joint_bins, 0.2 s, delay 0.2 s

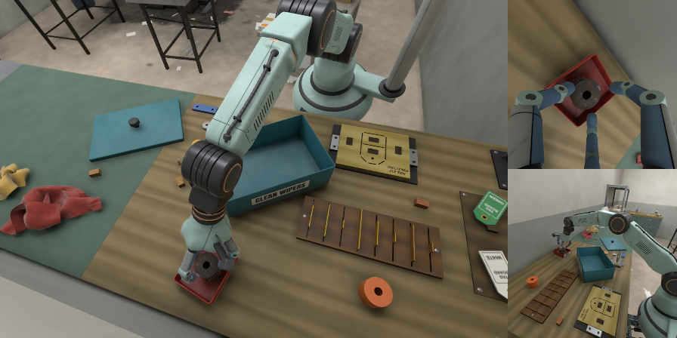R joints -4 41 54 -2 48 61, 733 50 75, 44 2 -90, 50 -83 23, 61, tips 0 -38 146, 34 18 146, -34 19 146. Torso joints 167. Base. Camera 747 232 619, -42 -35 -84, -56 83 -6

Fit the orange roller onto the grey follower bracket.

116 119 141 124 126 134 110 128 128 128 128 129 128 128 128 128 128 128 128 128
